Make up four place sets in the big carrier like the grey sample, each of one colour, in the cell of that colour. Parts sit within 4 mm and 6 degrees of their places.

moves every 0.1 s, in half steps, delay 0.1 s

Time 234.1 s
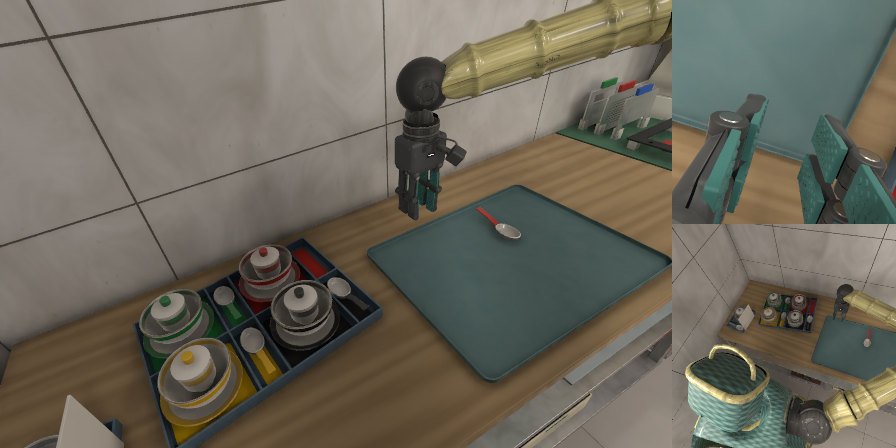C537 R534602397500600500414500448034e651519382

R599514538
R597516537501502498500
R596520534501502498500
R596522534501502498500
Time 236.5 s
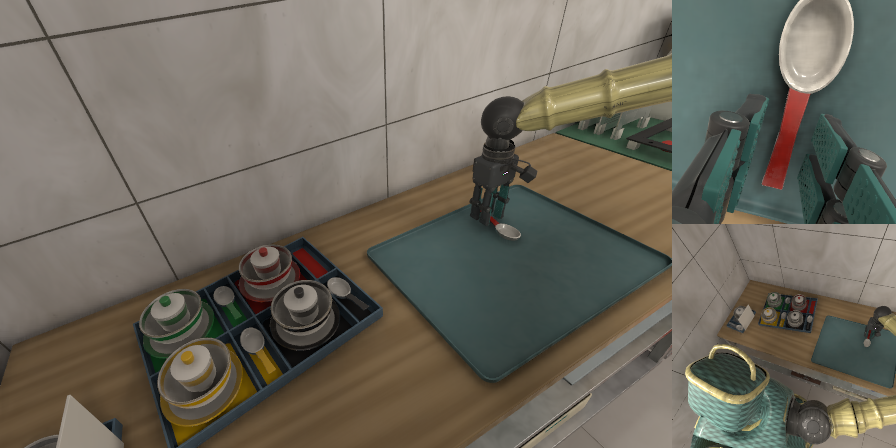C537 R578631422500600500413500451034e680536371

hold
R500500500500500500466
R500500500
hold
hold
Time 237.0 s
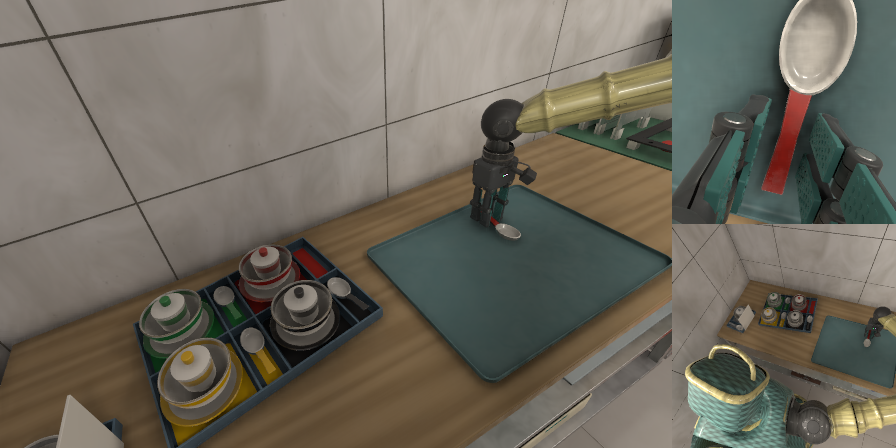C537 R579632422500600500413500451013e680536371

hold
hold
R498488499
R498472499
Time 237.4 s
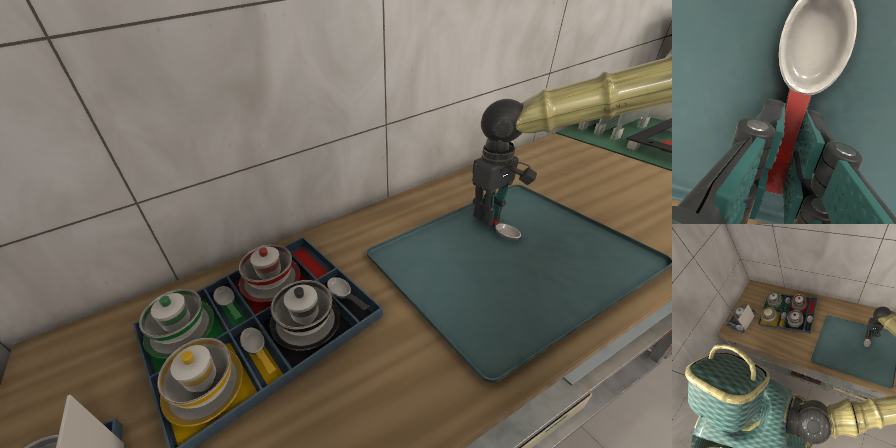C537 R579632422500600500413500451012e680536371

R499458497
R499452497
R501462498
R500482500
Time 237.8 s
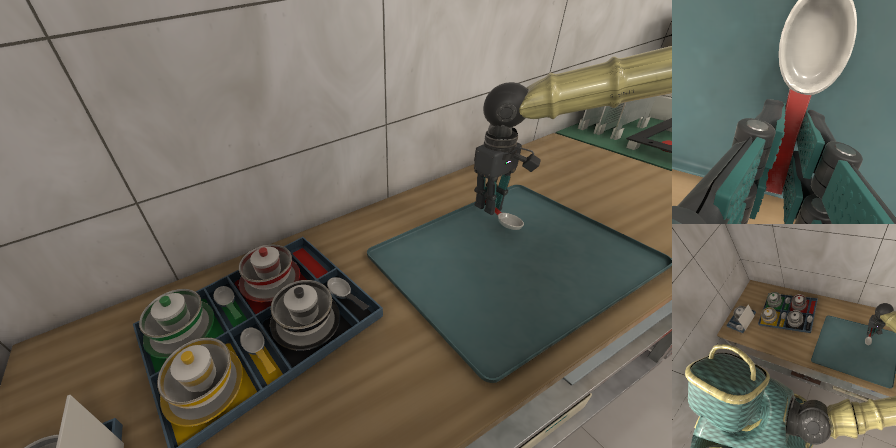C537 R578623422500600500413500451012e682534370

hold
hold
hold
hold
hold
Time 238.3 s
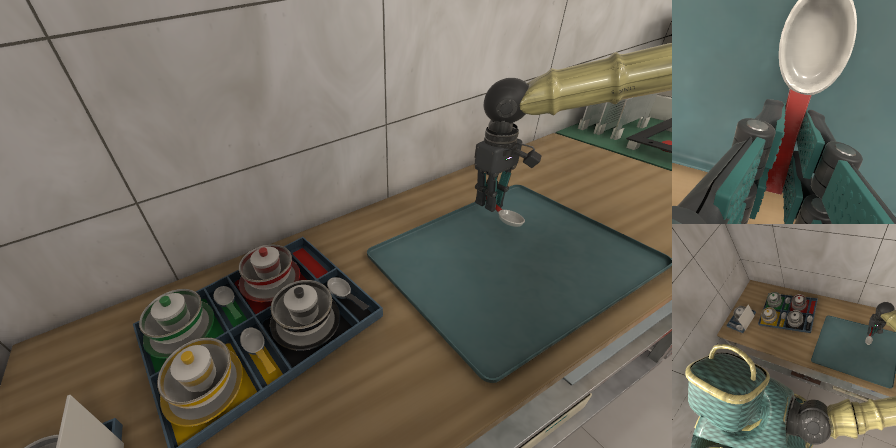C537 R579622422500600500413500451012e682534370

R499498497
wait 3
R483488494500506500500
R467476490500514500500
R455474484500524500500
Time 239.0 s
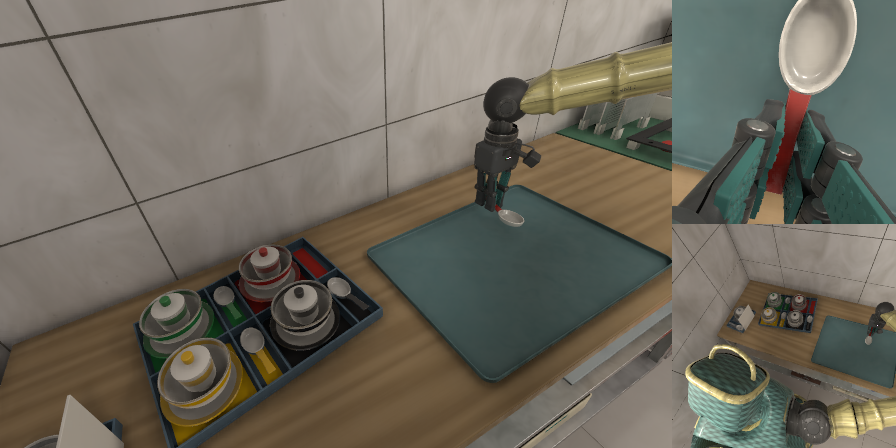C537 R577621422500600500412500453012e681533370

R447478481500532500500
R445482482500536500500e461486520
R446486484500538500500e461492520
R448488483500538500500
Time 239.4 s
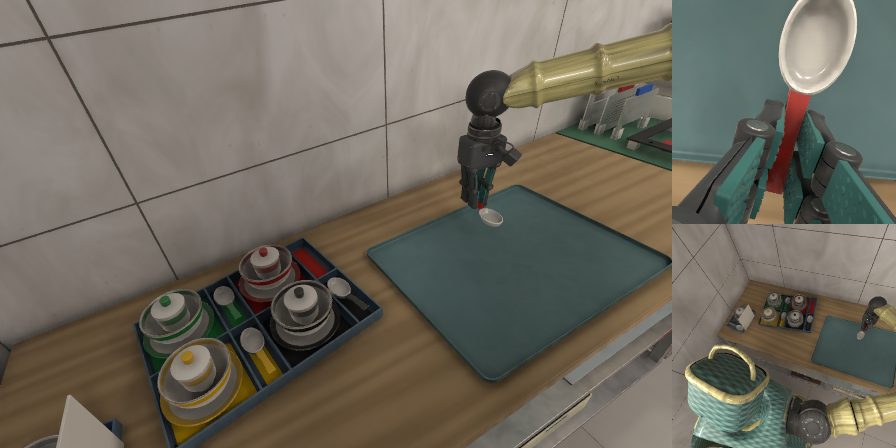C537 R566616419500600500403500474012e674530374

R448490483499536502500
R450490484499536502500
R454492486500538500500
R456494487500538500500
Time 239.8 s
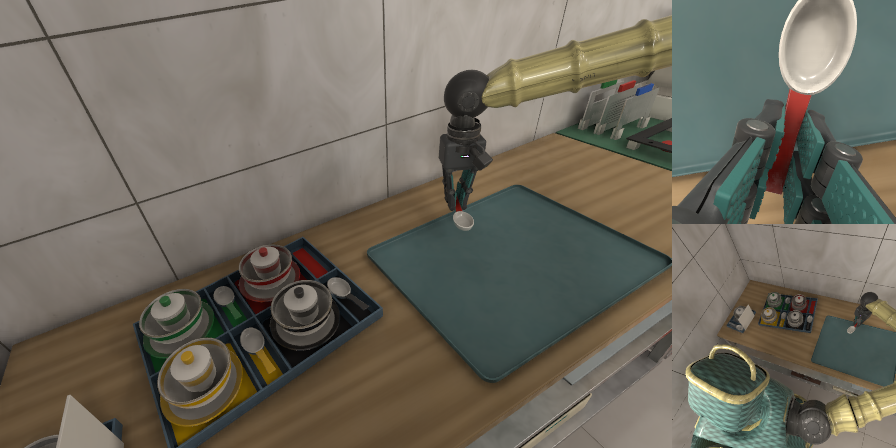C537 R555614415500600500400500503012e665527378

R456496485500538500500
R456496485500536500500
R458496486500536500500
R460496486500538500500
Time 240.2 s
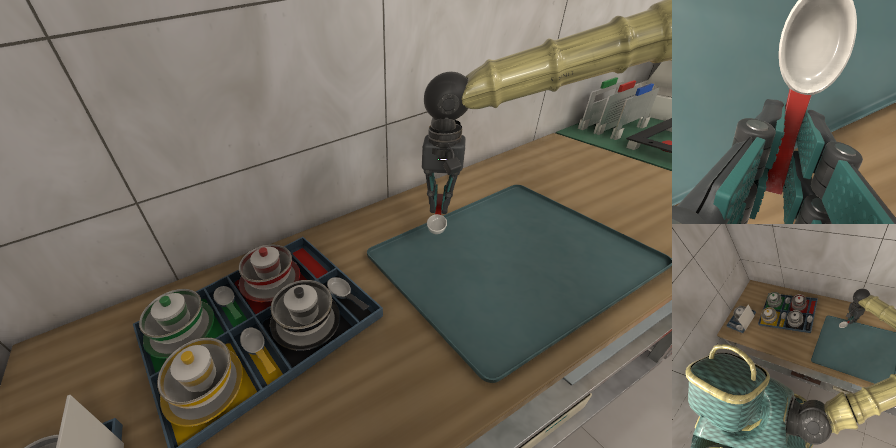C537 R545613413500600500405500531012e657524381

R462496487499538502500
R462498487499536502500
R462498487500536500500
R462498487500536500500
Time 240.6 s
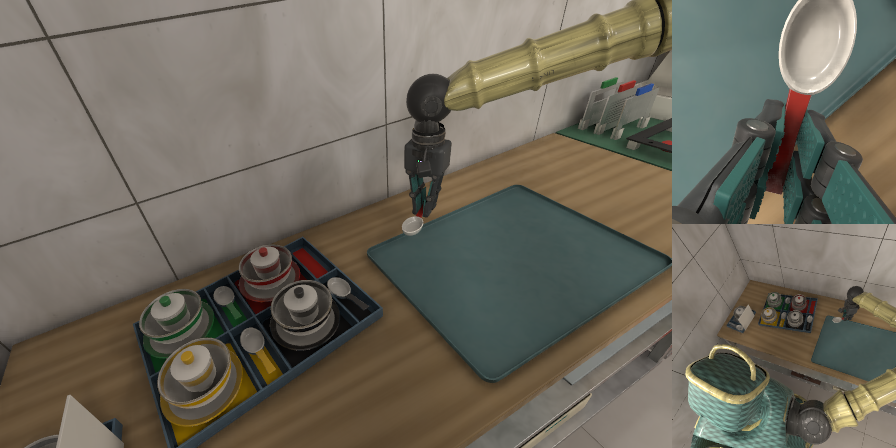C537 R537613410500600499418500557012e649522383

R462498487500536500500
R466498489500538500500e471498507
R466500489500538500500
R464500488500536500500
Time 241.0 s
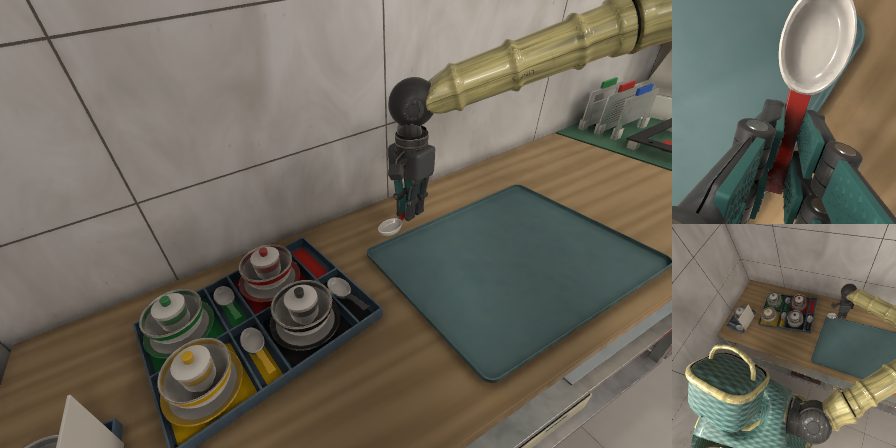C537 R528613407500600499441501581012e639520385

R462500487500536500500
R464500488500538500500
R464500488500538500500
R464500488499536502500
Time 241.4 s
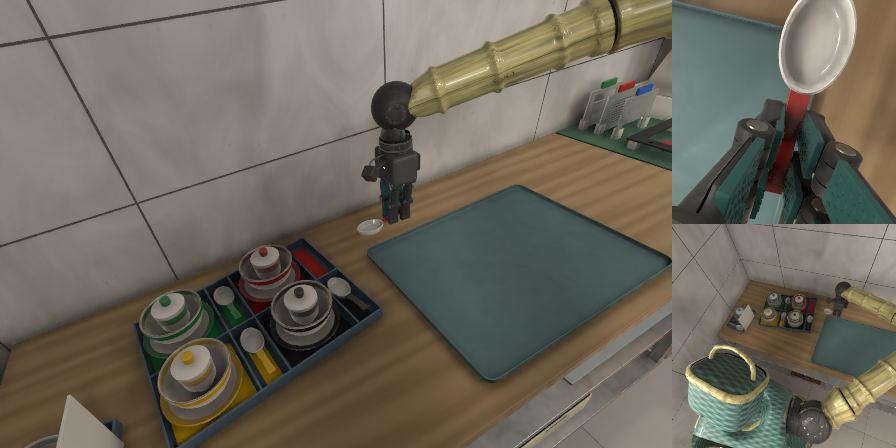C537 R521613405500600499463501593012e633518386

R462502487501536503500
R462502487502538501500
R462500487500538500500
R462500487500536500500
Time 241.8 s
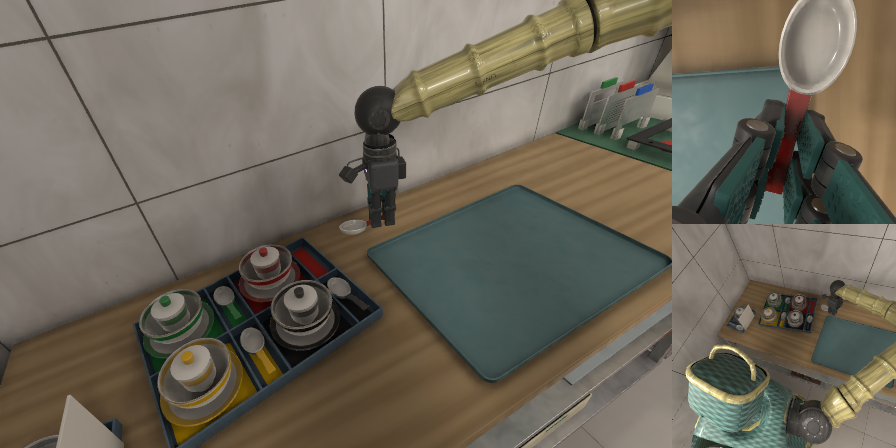C537 R512614403500600500492500600012e625516387

R460502486500536500500
R458504486500538500500
R456504487500538500500e458502501
R456504487500536500500
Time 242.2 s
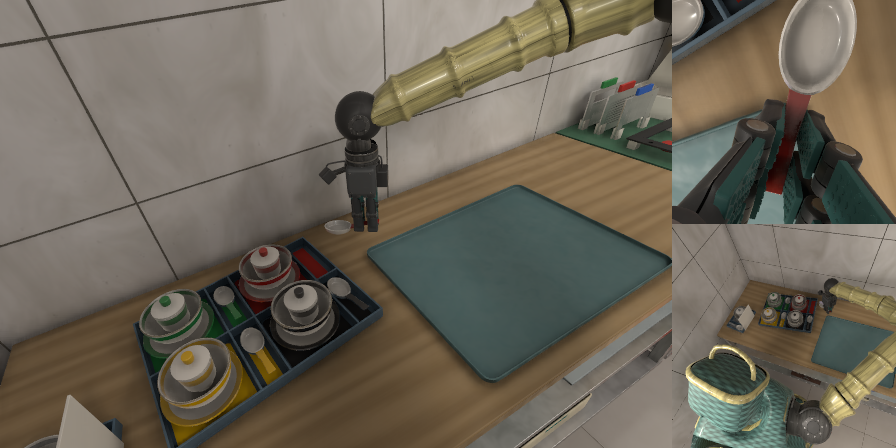C537 R504614400500600499520501598012e615515387

R455506484499536502500
R453508483499538502500
R450508484500538500500
R448510483502536501500
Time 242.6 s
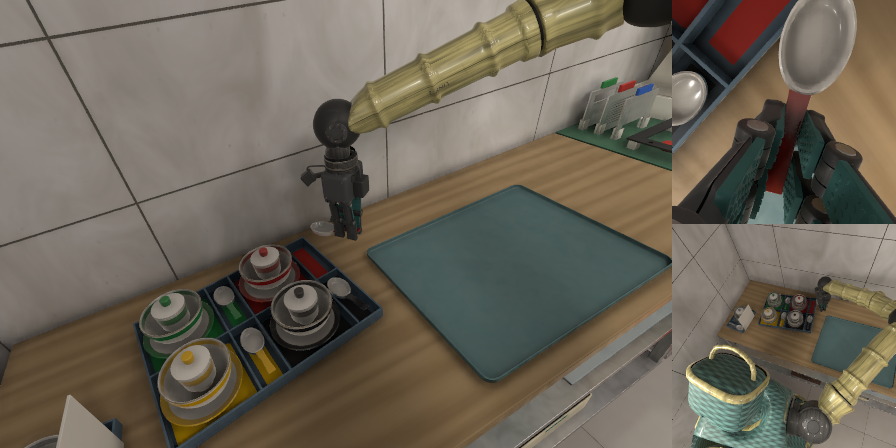C537 R493616397500600499548501588012e605515387

R448512483502536501500
R448514483500536500500
R450518484500534500500
R458520486500528500500
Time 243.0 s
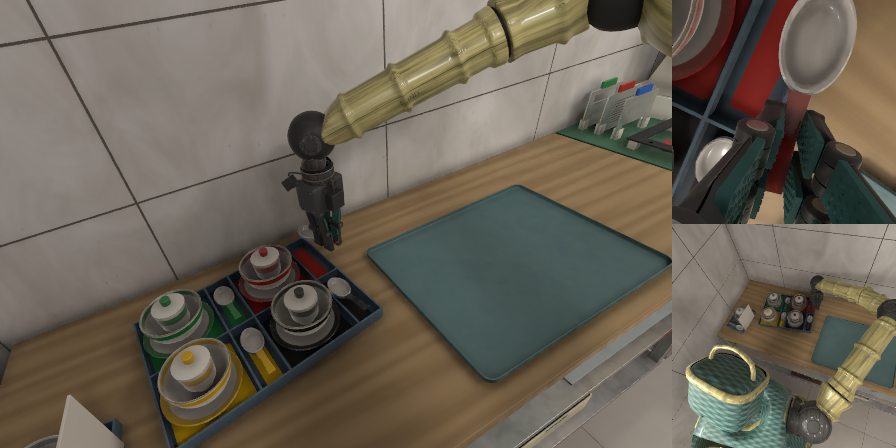C537 R480619393500600499573501569012e589515385

R467518490501518503500
R483510494501508503500
hold
R500500500
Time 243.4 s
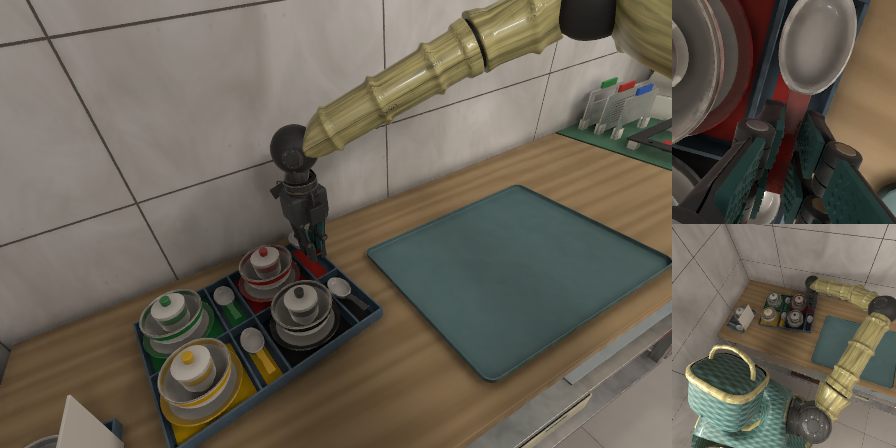C537 R475622392499600500580501560012e585516384

R500500500500500500500
hold
hold
R502510495
R506522492501502498500
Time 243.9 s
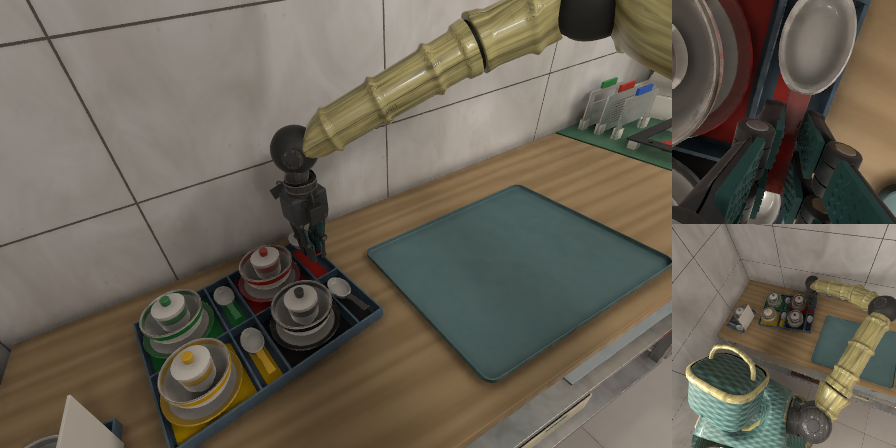C537 R475623392499600499580501559012e585517384

R505528494
R502528496
R501524498
R500518500
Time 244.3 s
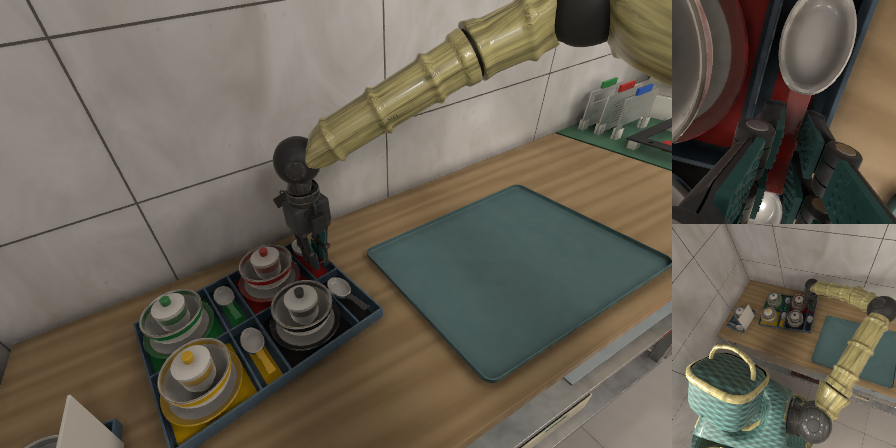C537 R476629391500600500581500559012e584519385

R498512499
R498506499
R501502498
R501502498500500500510
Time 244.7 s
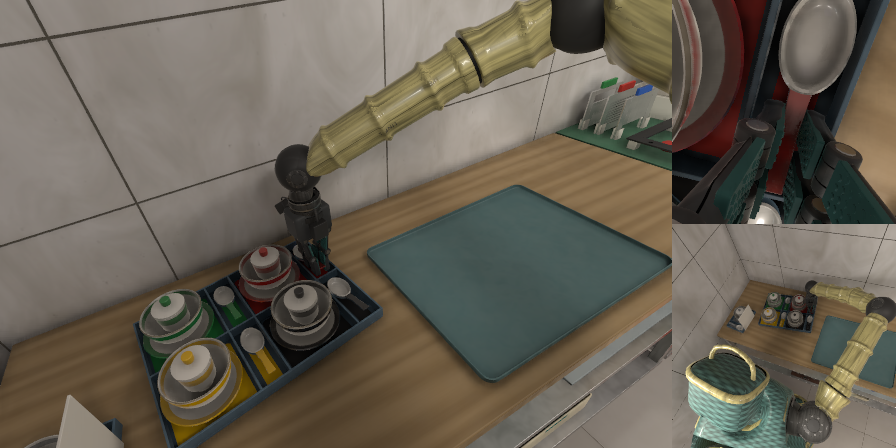C537 R475631391500600500581500559012e583520385

R500500500500500500507
hold
hold
hold
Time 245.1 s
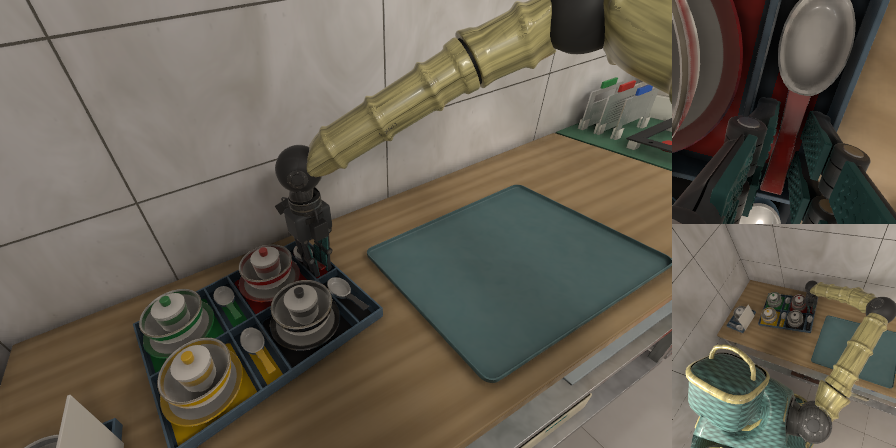C537 R476632391500600500581500559019e583520385

hold
R498482499
R499460497499500502500
R504434495
R510418492
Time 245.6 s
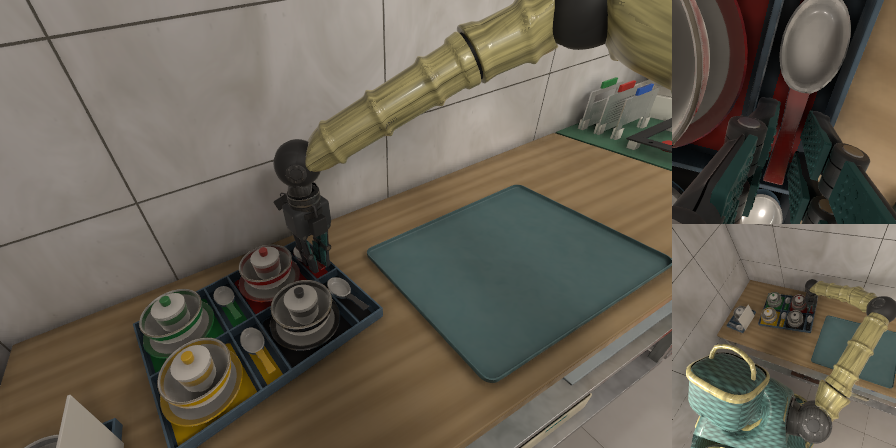C537 R475627391499600500581501559019e584518385

R515408487
R519408482498500499540
R521406479498498499540
R523406478501498498540e536458492
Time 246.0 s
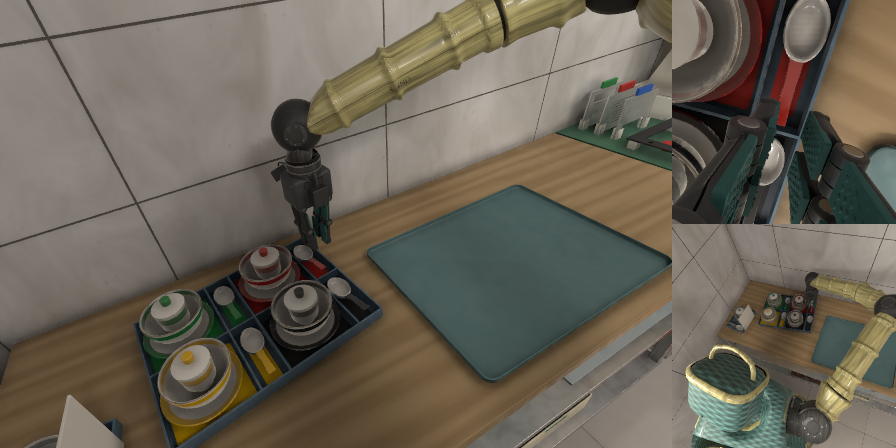C537 R479608388499600499581501559022e592508383

R524406476501500498540e537458490
R524408476498500499540
R523410478498500499538
R523416478
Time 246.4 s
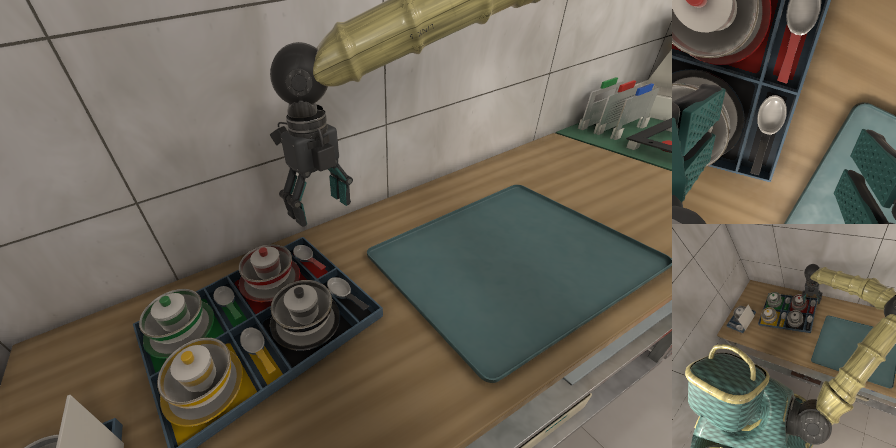C537 R485585382499600500581501559109e602495380

R520432480
R514452484
R505476494
R501492498
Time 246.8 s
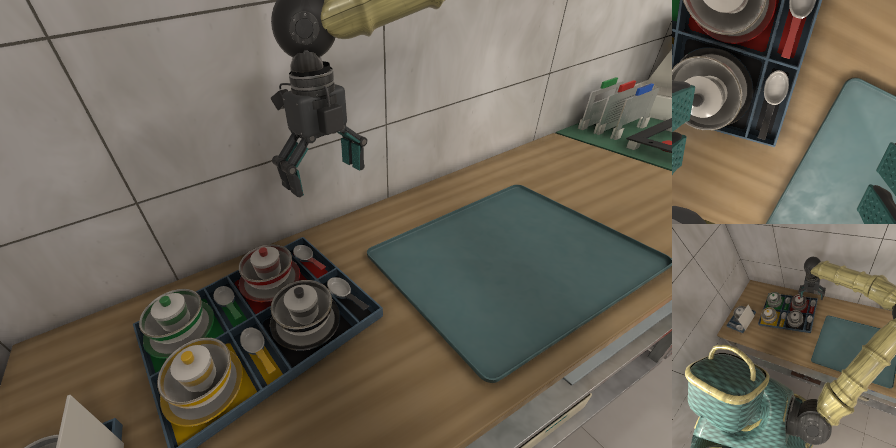C537 R488572379499600500581501559112e607490378

hold
hold
hold
hold
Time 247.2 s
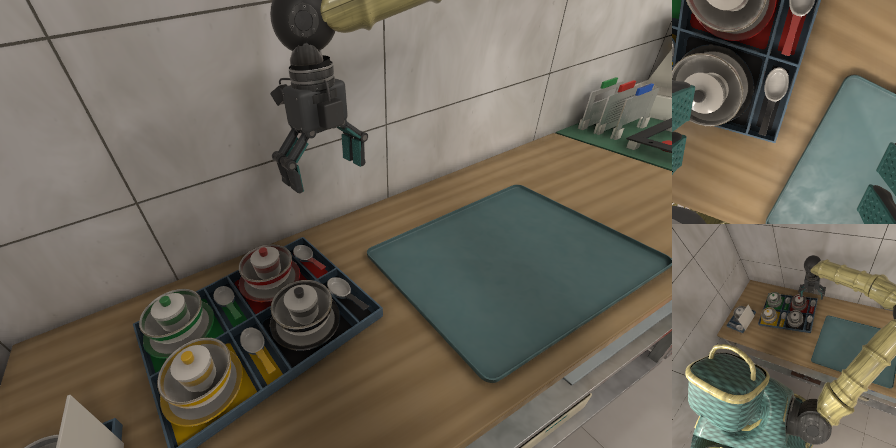C537 R488571379499600499581501559112e607490378

hold
hold
hold
hold
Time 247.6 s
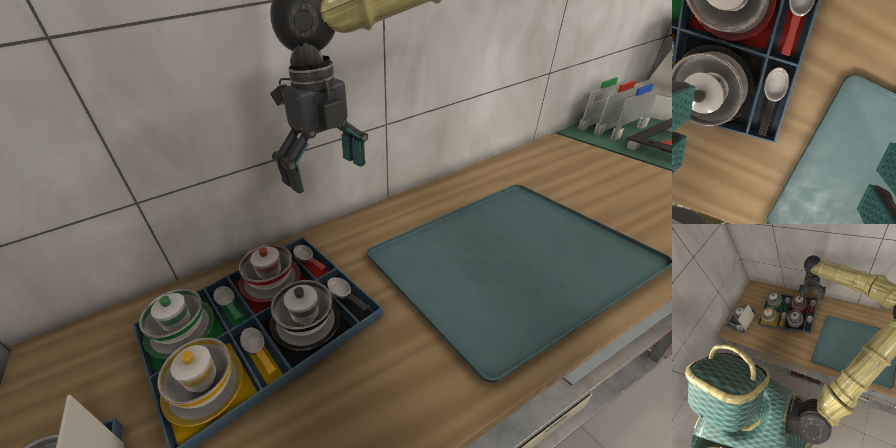C537 R488571379499600499581501559112e607490378

hold
hold
hold
hold
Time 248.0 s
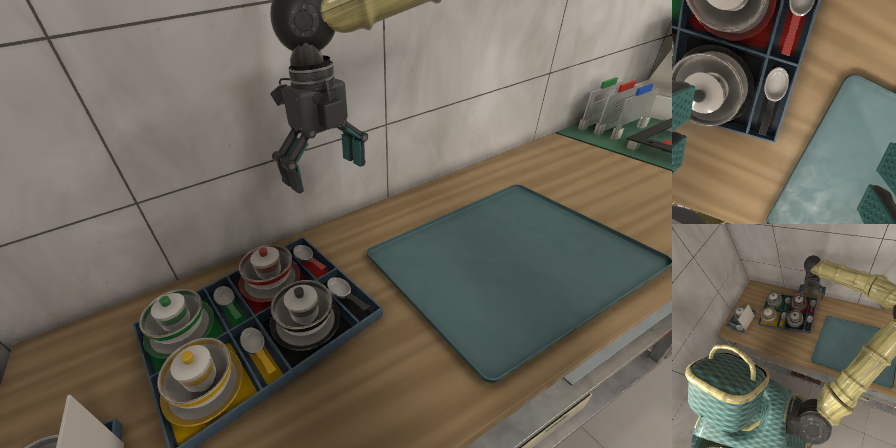C537 R488571379499600499581501559112e607490378

done
